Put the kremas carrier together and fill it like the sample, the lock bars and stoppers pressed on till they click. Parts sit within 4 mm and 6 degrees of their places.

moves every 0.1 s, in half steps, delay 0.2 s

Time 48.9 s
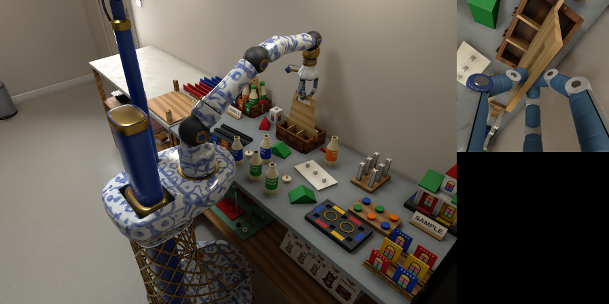C537 R579675584498600497577504564003t500485646i505504643m494504647e518611535

hold
hold
R500502500
R498516499
R498532499t500511495i497495498m505493496
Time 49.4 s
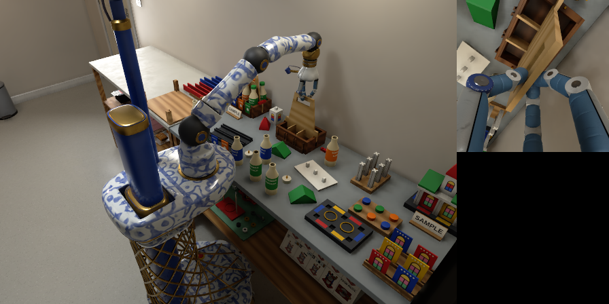C537 R579675584498600497577504564003t500485646i505504643m494504647e518611535

R501532498t500504498i499497499m502497498
R501522498t500499500i501500500m499500500
R500512500t500499500i501500500m499501500
Rt500499500i502501500m498501500
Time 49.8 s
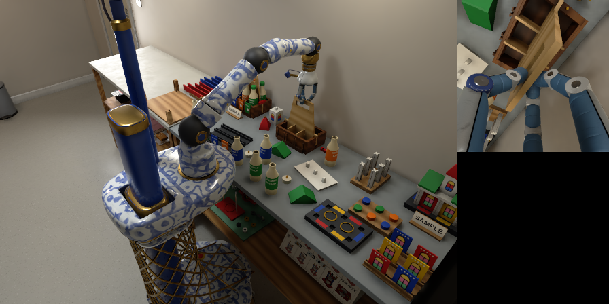C537 R579681584498600497577504564004t500484646i506504643m493504647e518611535

Rt500498500i502501500
Rt500498499i503501500m498501499
Rt500498499m498501500
Rt500499500i503501501m496502500
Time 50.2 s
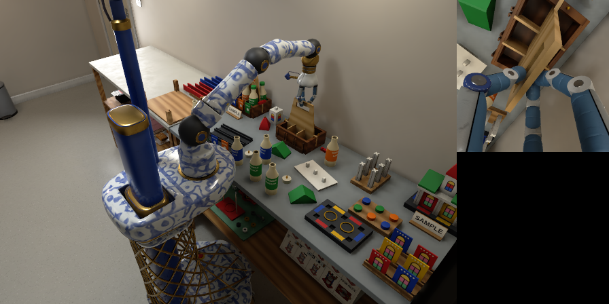C537 R579682584498600497577504564010t500481646i508506643m491505647e518611535

R500494500t500501501i504502502m494503500
R501474498t500502501i505502502
R507454494502500501500t500499500i507503502m494503500
R532454470506502502500t500495500i508504501m493504500
